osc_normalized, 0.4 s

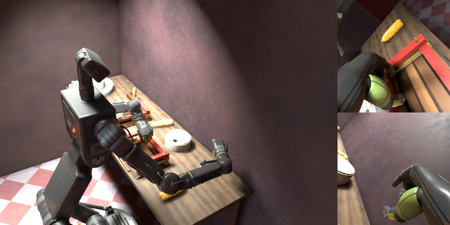R 606 -271 180, 42 54 -73, 34 65 68, 30, tips 15 16 124, 15 78 126, 6 43 74, -10 41 66, -22 39 60. L 326 17 138, 14 3 -99, -3 100 3, 30, tips 15 -16 125, 15 -78 126, 6 -43 74, -10 -40 66, -22 -39 60. Base. Camera -307 -1127 1175, 48 69 -53, 84 -54 5

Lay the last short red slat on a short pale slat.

[0.000, 0.000, 0.000, 0.000, 0.000, 0.000, 0.37, 0.000, 0.000, 0.000, 0.000, 0.000, 0.000, 0.000, 0.000, 0.000, 0.000, 0.000, 0.000, 0.000, 0.000, 0.000, 0.018, 0.564, -0.170, 0.022, 0.368, 0.036, 0.38, 0.000, 0.000, 0.000, 0.000, 0.000, 0.000, 0.000, 0.000, 0.000, 0.000, 0.000, 0.000, 0.000, 0.000, 0.000, 0.000, 0.000, 0.000]
